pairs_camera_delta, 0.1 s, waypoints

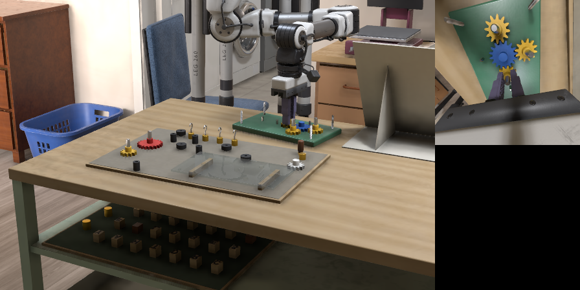R 191 -70 1947, 1 95 32, -59 26 -76, 15. Base. Camera 604, -1 -95 -32

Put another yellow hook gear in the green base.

position x=+0 y=+0 z=+0 grip=+13 | base forward=+0 left=+0 turn_left=+0.0
